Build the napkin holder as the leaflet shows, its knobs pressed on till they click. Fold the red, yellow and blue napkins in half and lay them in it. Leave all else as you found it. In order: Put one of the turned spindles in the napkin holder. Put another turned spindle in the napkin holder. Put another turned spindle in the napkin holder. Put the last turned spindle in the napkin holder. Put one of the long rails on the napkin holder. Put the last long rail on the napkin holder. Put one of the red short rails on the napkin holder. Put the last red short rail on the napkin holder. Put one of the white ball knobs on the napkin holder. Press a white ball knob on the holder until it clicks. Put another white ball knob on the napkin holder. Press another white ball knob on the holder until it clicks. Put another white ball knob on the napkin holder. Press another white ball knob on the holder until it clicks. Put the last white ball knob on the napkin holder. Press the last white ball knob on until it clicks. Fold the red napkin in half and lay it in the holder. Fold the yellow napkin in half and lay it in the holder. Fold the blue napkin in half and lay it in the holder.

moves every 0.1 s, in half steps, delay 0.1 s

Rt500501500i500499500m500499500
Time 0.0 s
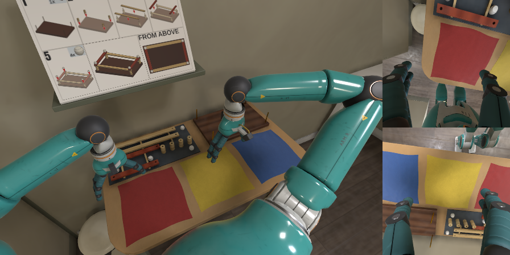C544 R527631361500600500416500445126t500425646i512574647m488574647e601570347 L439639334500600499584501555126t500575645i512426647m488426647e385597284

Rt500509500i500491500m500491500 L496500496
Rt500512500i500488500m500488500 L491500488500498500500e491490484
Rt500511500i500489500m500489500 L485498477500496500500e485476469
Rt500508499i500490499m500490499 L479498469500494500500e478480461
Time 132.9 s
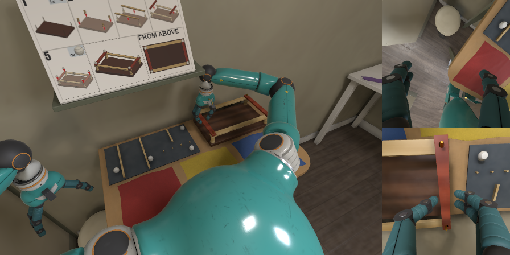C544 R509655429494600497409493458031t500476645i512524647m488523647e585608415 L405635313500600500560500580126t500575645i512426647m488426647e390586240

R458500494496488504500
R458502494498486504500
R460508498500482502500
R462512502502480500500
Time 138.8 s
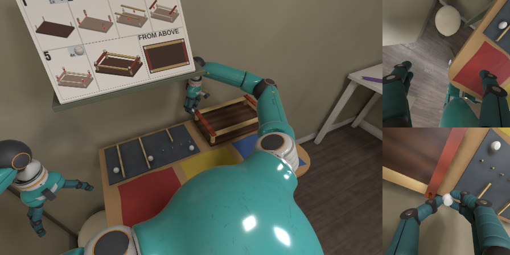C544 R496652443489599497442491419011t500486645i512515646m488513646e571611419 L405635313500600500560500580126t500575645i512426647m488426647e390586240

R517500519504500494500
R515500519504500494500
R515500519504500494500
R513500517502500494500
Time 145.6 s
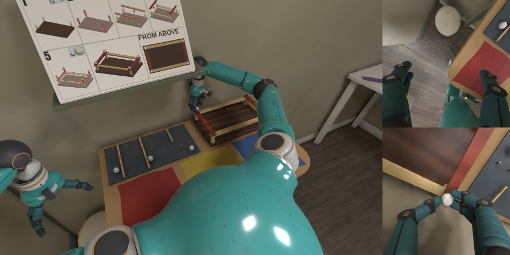C544 R502654450494600498441495419015t500483644i512516646m488514646e571611419 L405635313500600500560500580126t500575645i512426647m488426647e390586240

R500494500t500501500
Rt500501499
R500498500t500502499
Ri500500499
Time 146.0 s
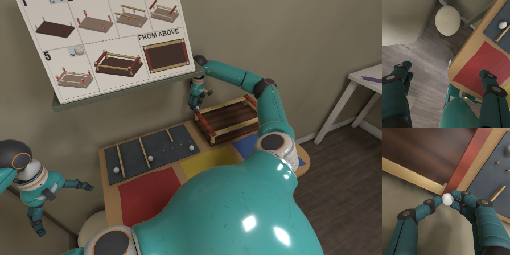C544 R502654450494600498441495419015t500483643i512517646m488514646e571611419 L405635313500600500560500580126t500575645i512426647m488426647e390586240

hold
Rm500500499
Rt500500501i500499500m500499500
Rt500507498i500493498m500493497
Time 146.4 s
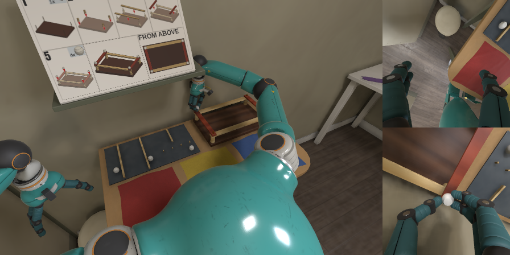C544 R502653450494600498441495419015t500484643i512517645m488515645e571611419 L405635313500600500560500580126t500575645i512426647m488426647e390586240

Rt500513495i500488496m500488496
Rt500514494m500488496
Ri500489496m500489496
Rt500513494i500488496
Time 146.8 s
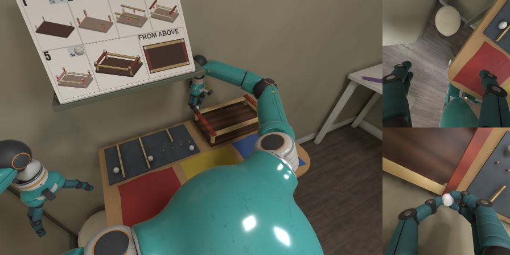C544 R502653450494600498441495419010t500486643i512515645m488512645e571611419 L405635313500600500560500580126t500575645i512426647m488426647e390586240

Rt500514494m500489496
Ri500488496m500488496
Rt500515494i500487496
Rt500516493i500486495m500487495
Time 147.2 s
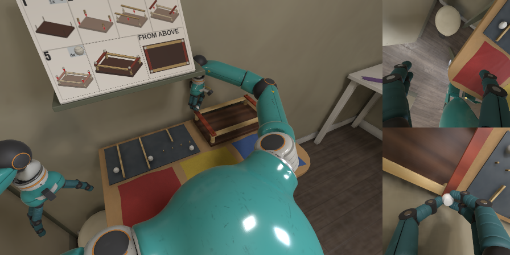C544 R502653450494600498441495419009t500486643i512514645m488512645e571611419 L405635313500600500560500580126t500575645i512426647m488426647e390586240

R500502500
R500504500t500517492i500485494m500486494
R500506500i500484494m500485494
R500508500t500518492
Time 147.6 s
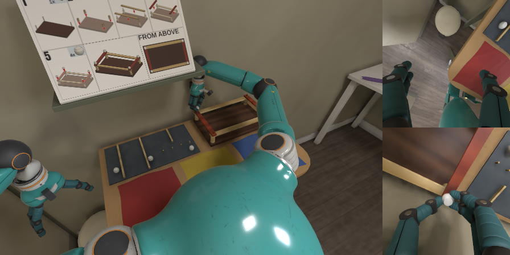C544 R502654450494600498441495419009t500487643i512514646m488511645e571611419 L405635313500600500560500580126t500575645i512426647m488426647e390586240

R500508500t500518491i500484493
R500508500t500519491m500485493
R500508498t500519490i500483493m500484493
R500508498t500520490
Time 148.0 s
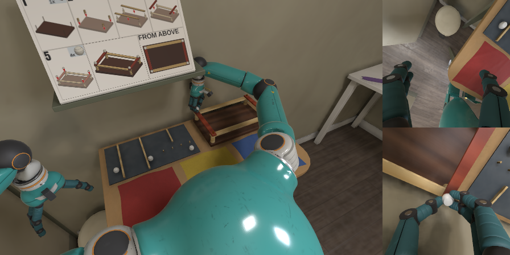C544 R501656450494600498441495419009t500487643i512514646m488511646e571612419 L405635313500600500560500580126t500575645i512426647m488426647e390586240

R502506500t500521489i500482492m500483492
R502508500
hold
hold
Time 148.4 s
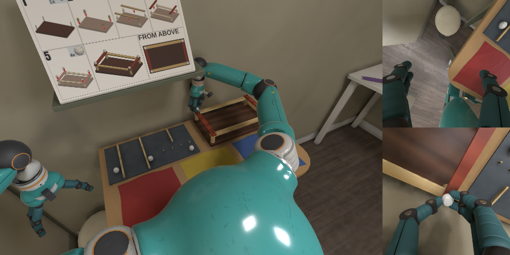C544 R501656450494600499441495419009t500487643i512514645m488511645e571612419 L405635312500600500560500580126t500575645i512426647m488426647e390586240

hold
R500506498t500516493i500486495m500487495
R500504498t500513494i500489496m500490496
R500502500t500511496i500491497m500492497
R502500500t500509497i500492498m500493498
R502496500t500508497i500493498m500494498
R500496500t500507497i500494498m500495498
R500496500m500495498
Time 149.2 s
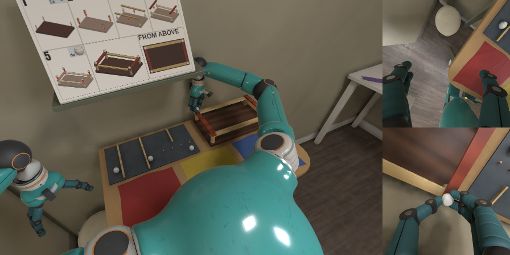C544 R501656450494600498441495419010t500486644i512514646m488512646e571612419 L405635313500600500560500580126t500575645i512426647m488426647e390586240

R500494498
Rt500506498i500494498
Ri500495498m500496499
hold
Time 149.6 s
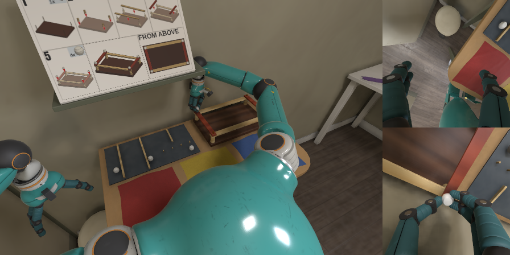C544 R501655450494600498441495419010t500486644i512514646m488512646e571611419 L405635313500600500560500580126t500575645i512426647m488426647e390586240

hold
R502498500
R502494500
R500492500
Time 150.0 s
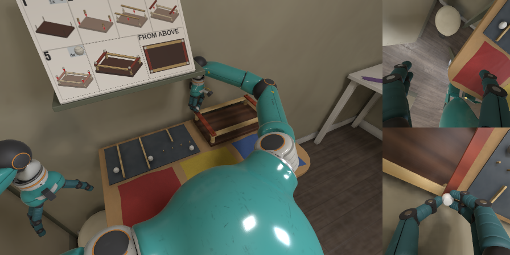C544 R501655450494600498441495419011t500485644i512515646m488512646e571611419 L405635313500600500560500580126t500575645i512426647m488426647e390586240

R500490500
R500492500
R500494500
hold
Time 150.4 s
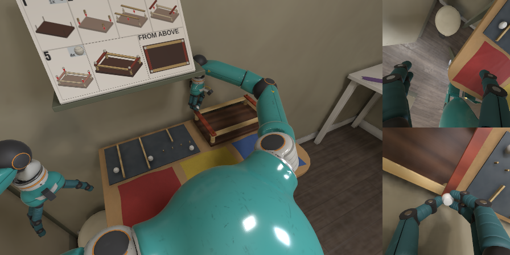C544 R502653450494600498441495419011t500486644i512515646m488512646e570611419 L405635313500600500560500580126t500575645i512426647m488426647e390586240

hold
hold
R500502500
R500504500
R500508500
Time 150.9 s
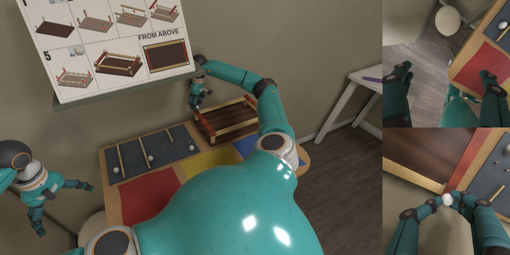C544 R501653450494600498441495419011t500486644i512515646m488512646e570611419 L405635313500600500560500580126t500575645i512426647m488426647e390586240

R500510500
R500508500
R500508500
R500508500
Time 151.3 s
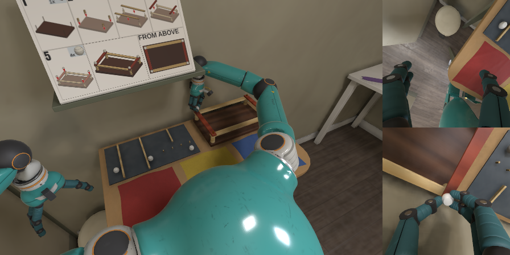C544 R501655450494600498441495419011t500486644i512515646m488512646e571611419 L405635313500600500560500580126t500575645i512426647m488426647e390586240

R500506500
hold
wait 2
Rt500503499i500497499m500498499
Rt500501500i500499500m500499500
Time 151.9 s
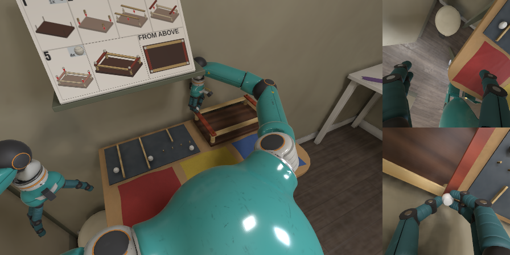C544 R501656450494600498441495419011t500486644i512515646m488512646e571612419 L405635313500600500560500580126t500575645i512426647m488426647e390586240

Rt500498500i500502500m500502500
Rt500497500i500503500m500503500
Rm500503500
Ri500502500
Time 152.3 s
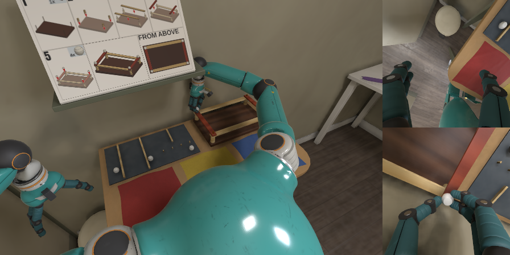C544 R501655450494600498441495419015t500483644i512517646m488514646e571612419 L405635313500600500560500580126t500575645i512426647m488426647e390586240

Ri500501500
Rm500503500
Rt500499501m500503500
Rm500503500
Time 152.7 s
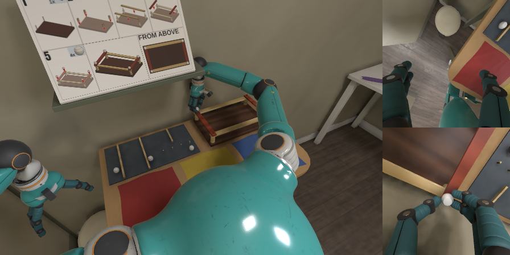C544 R501655450494600498441495419018t500482644i512518646m488517647e571612419 L405635313500600500560500580126t500575645i512426647m488426647e390586240

Rt500498501i500501500
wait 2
R500498500
R500494500
R502488500
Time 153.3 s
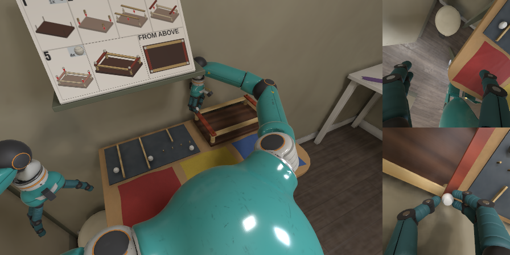C544 R501655450494600498441495419022t500480645i512519646m488519647e571612419 L405635313500600500560500580126t500575645i512426647m488426647e390586240

R502484500
R500482500
R500484500
R500488500
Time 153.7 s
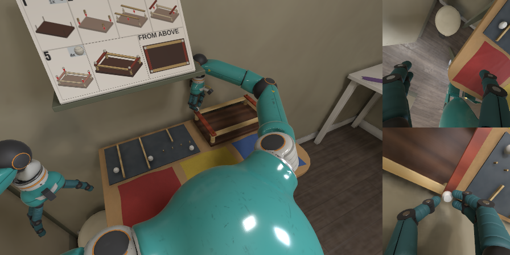C544 R502651450494600498441495419022t500480645i512519646m488519647e570610419 L405635313500600500560500580126t500575645i512426647m488426647e390586240

R502490500
hold
hold
hold
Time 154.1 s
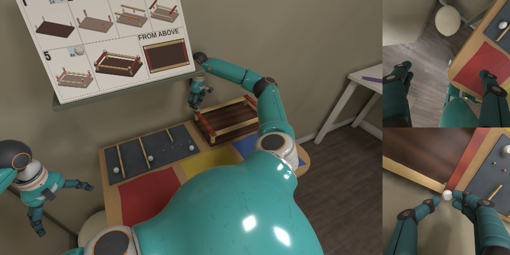C544 R502650450494600498441495419022t500480645i512519646m488519647e570610419 L405635313500600500560500580126t500575645i512426647m488426647e390586240

Rt500505500i500495500m500495500
hold
Rt500505500m500495500
Rt500505500i500495500m500495500
Rt500505500i500495500m500495500
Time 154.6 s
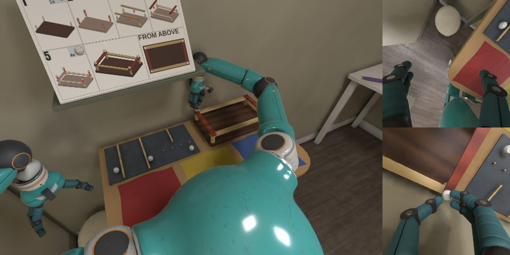C544 R502650450494600498441495419011t500486646i512514647m488514647e570610419 L405635313500600500560500580126t500575645i512426647m488426647e390586240

Rt500505500i500495500m500495500
Rt500505500i500495500m500495500
Rt500505500i500495500m500495500
Rt500504500i500495500m500495500
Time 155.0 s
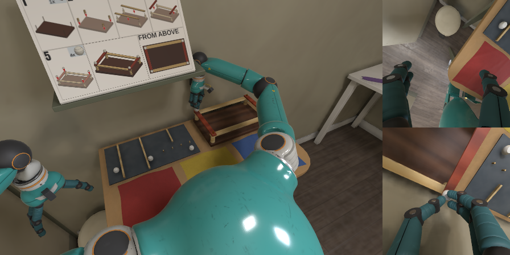C544 R502650450494600498441495419001t500491646i512509647m488509647e570610419 L405635313500600500560500580126t500575645i512426647m488426647e390586240

Rt500503499i500497499m500497499
Rt500513493i500490495m500489495
Rt500523486i500482490m500481490
Rt500525484i500480489m500479489
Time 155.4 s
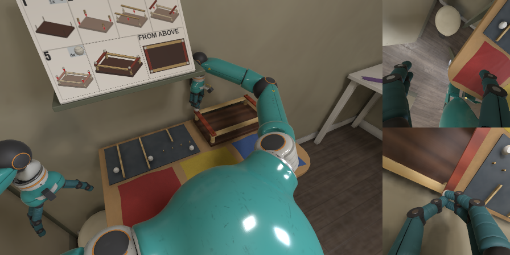C544 R502650450494600498441495419000t500498643i512503645m488503645e570610419 L405635313500600500560500580126t500575645i512426647m488426647e390586240

Rt500518490i500486494m500486493
Rt500510495i500492497m500492496
Rt500503498i500497499m500497498
R498504498t500498501i500502501m500502501
R498506498t500498500
R498506498
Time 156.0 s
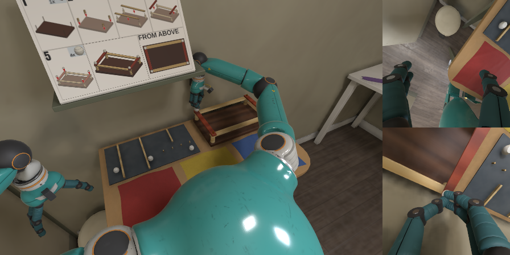C544 R502651450494600498441495419000t500496644i512504646m488504646e570610419 L405635313500600500560500580126t500575645i512426647m488426647e390586240

R498506498t500505497i500497498m500496498
R500508498t500517490i500487493m500487493
R500512500t500527482i500479488m500479488
R500514498t500527481i500479487m500478487
